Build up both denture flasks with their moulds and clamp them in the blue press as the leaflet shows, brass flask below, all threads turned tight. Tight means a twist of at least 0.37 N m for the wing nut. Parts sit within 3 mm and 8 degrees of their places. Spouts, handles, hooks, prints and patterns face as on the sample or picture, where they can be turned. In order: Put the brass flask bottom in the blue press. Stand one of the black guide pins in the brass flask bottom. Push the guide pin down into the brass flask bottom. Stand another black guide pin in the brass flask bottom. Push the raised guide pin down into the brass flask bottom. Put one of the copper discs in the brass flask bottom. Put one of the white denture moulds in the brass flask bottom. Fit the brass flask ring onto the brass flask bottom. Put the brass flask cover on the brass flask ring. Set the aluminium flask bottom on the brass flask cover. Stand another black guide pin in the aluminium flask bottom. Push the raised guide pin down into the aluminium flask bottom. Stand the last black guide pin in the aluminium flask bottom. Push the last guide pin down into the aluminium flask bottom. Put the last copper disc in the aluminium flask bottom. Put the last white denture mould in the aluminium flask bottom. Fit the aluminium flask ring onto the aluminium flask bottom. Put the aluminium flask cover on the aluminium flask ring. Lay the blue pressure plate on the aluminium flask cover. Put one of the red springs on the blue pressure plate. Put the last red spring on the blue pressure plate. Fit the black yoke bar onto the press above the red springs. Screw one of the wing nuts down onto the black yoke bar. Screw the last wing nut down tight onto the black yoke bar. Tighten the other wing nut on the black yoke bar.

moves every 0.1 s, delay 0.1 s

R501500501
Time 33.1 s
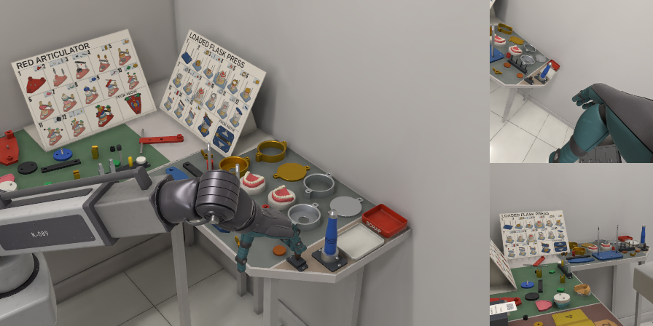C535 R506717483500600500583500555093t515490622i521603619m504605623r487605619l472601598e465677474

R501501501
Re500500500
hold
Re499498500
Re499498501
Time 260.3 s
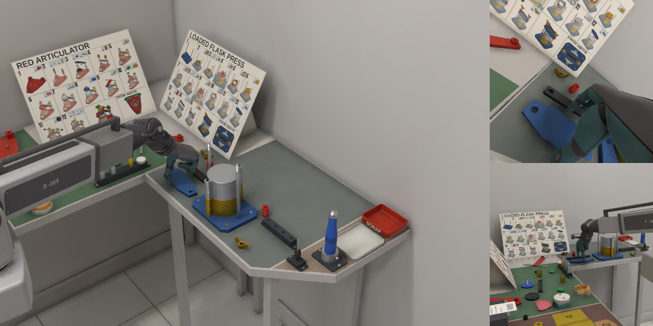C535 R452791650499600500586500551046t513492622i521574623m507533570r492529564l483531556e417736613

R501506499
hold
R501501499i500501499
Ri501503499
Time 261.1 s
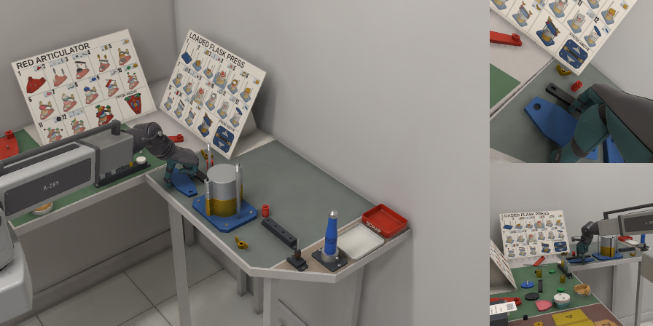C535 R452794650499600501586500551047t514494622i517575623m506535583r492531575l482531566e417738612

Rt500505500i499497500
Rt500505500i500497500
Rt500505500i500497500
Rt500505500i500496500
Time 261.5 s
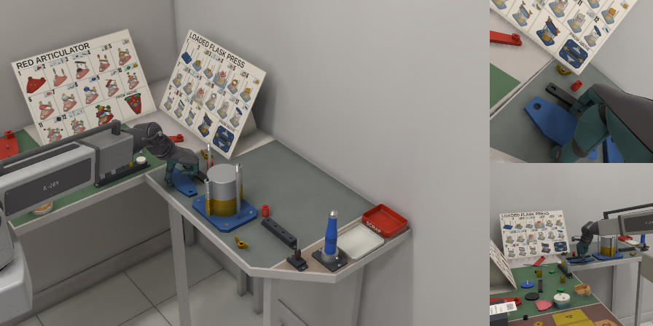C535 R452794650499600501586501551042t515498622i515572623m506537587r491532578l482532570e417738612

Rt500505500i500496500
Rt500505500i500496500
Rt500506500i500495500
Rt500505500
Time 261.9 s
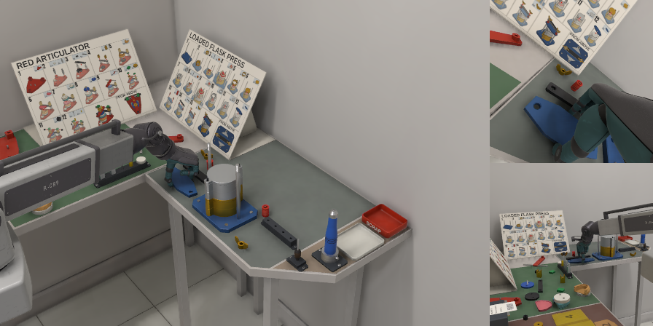C535 R452794650499600500586501551037t515501622i515569623m506537587r491532578l482532570e417738612

Rt501512500i502488498m500498497r500499496l501500498
Rt501519499i503482496m501498496l501499496
Rt501520499i503481496m501498496r500499496l502499496
Rm500498496r500499496l502499496
Rt500518498m500498496r500499496l501500496
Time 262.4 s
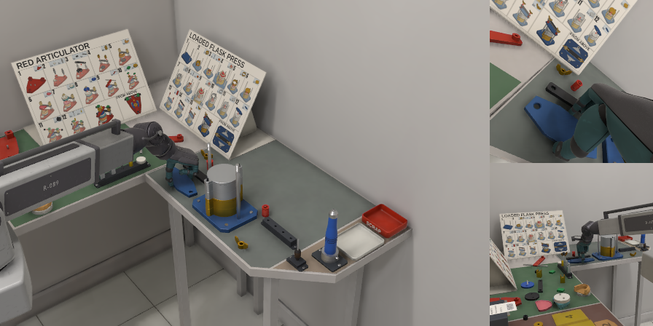C535 R451794650498600500586501551033t515504623i515568623m507535583r491531575l483531566e417738613

R502500501i503480495m500499496r500499496l501499496
R502497500t500517498m500499496r500499496l501499496
R502495500t500516498m500499496r500499496l501500496
R501491500m500499496r500499496
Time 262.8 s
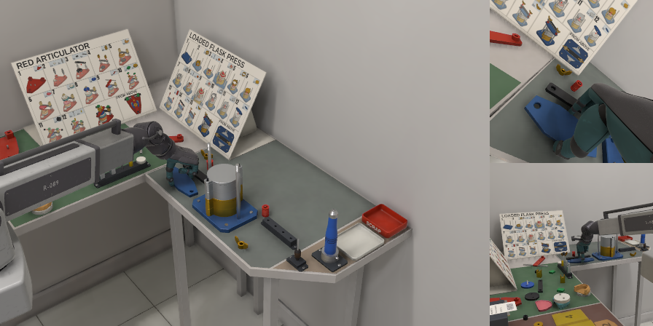C535 R452793650499600500586501551031t515505624i516570623m507533579r492530571l484530561e417738613

R501483500m500499496r500499496
R501475499m500499496r500500496l500500499
R501462499
R500452499m500500497r500500496
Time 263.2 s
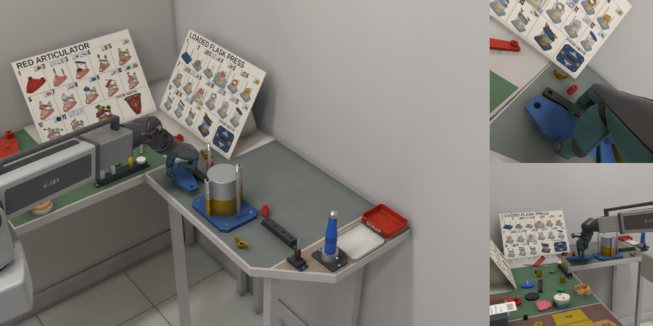C535 R452788650499600501586500551031t515505624i516570623m507532574r492529567l484531558e417733612

R500446499
R501444499
R501443498
R503443497
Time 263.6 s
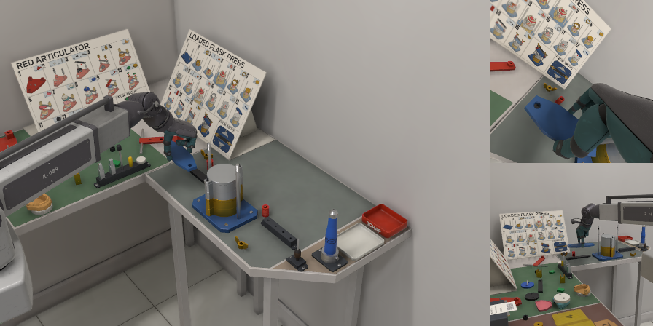C535 R452767650499600501586500551031t515505624i516570623m507532571r492528565l483531557e416716612

R507445493
R513449487500499500500
R522457478500498500500
R529467470500497500500t501515498i502480496m500501499
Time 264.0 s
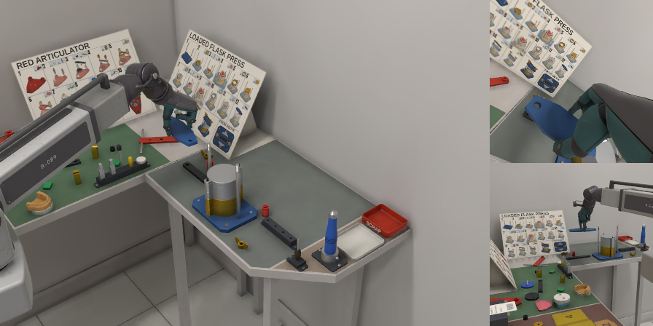C535 R454745647500600501586500551031t515505624i516570623m507532571r492528565l483531557e419697609

R535479464500497500500
R538488461500496500500
R539495461500496500500t500514498i502478495
R539498461500496500500
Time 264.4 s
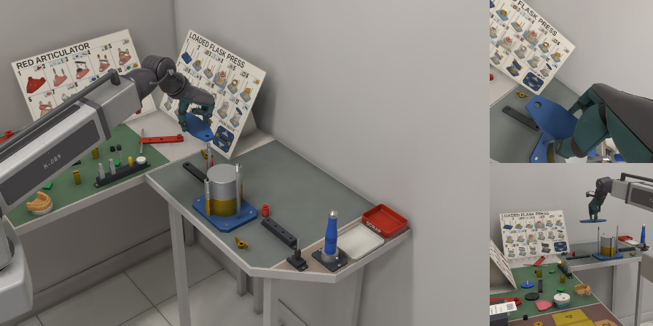C535 R467736633499600501583500555031t516506624i516571623m507533570r492528565l483531557e430690596

R537501463500497500500
R532503467500498500500
R520509479500498500500
R509513491
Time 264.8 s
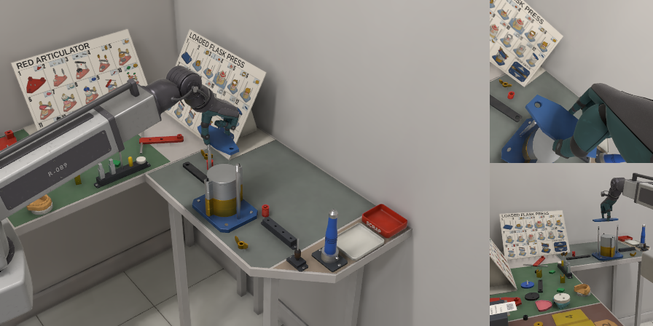C535 R482736618499600501580500559031t516506624i515570623m507533570r492528565l483531557e443691583

R502510499
hold
hold
hold
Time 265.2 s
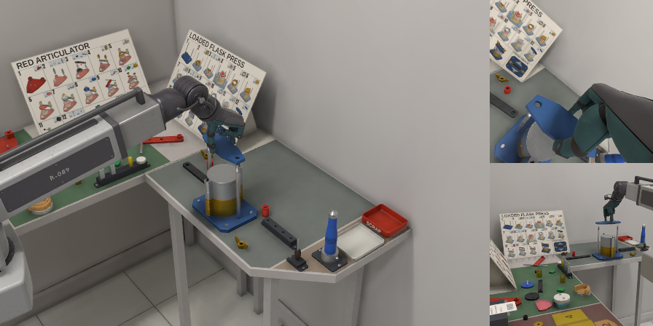C535 R485741616499600501580500560031t516506624i515570623m507533570r492528565l483531557e445694581

Rt498514498i502479496
R500499499498499501500
R499501498497498501500
R499502499
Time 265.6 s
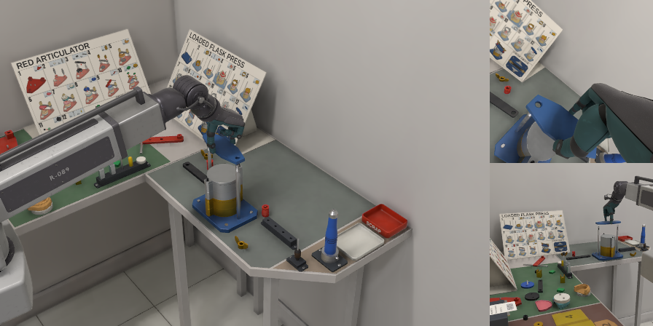C535 R484741616499600500579500561031t516505624i515570623m507533570r492528565l483531557e445694582

R500503499
R500504499
R500504499
R501504500
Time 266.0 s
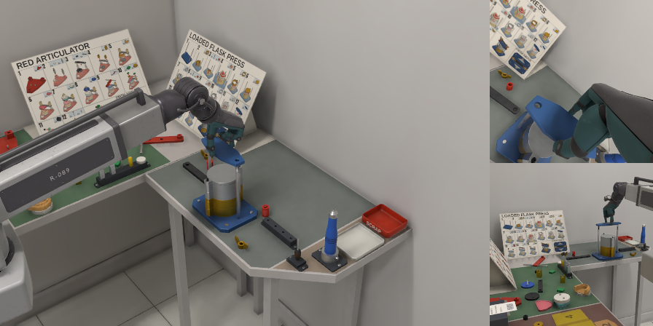C535 R484743616499600499579502562031t516505624i515569623m507533570r492528565l483531557e445696582

R501503500
R501503499
R500502499
hold
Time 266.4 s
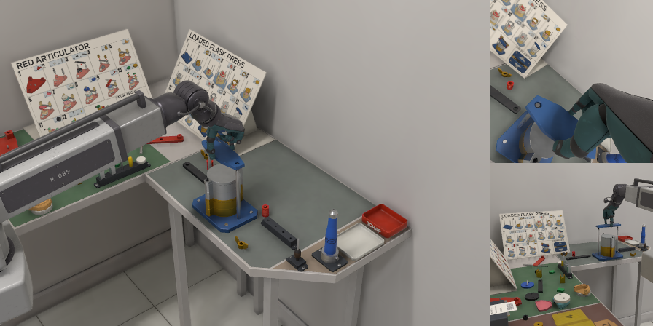C535 R484745616499600499579502562031t516505624i515569623m507533570r492528565l483531557e445698582

hold
Rt497515498i503480496
hold
R500499499
R500506499
R500513499
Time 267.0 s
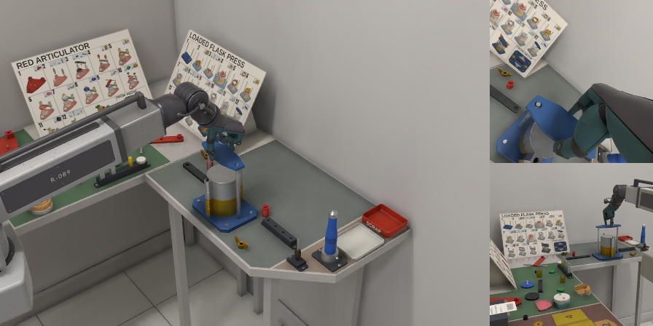C535 R484746616499600499579502562031t515505624i515570623m507533570r492528565l483531557e445698582

R501518499
R501519499
R500519499
R500518499
